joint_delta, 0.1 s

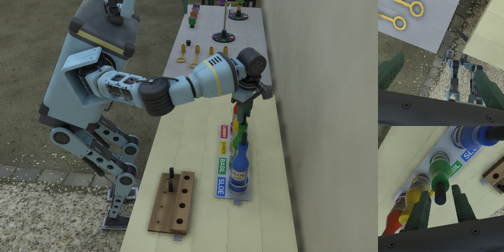R joints 136 49 -92 67 -84 104 -117, 592 -419 257, -1 0 -100, -71 -71 1, 34. L joints 15 134 35 103 135 -92 33, 422 327 379, 0 0 -100, 0 -100 0, 110. Torso joints 374. Base. Camera 347 -1322 945, 5 78 -63, 100 -6 1

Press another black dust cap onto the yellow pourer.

L500500500500500500500500 B500500500
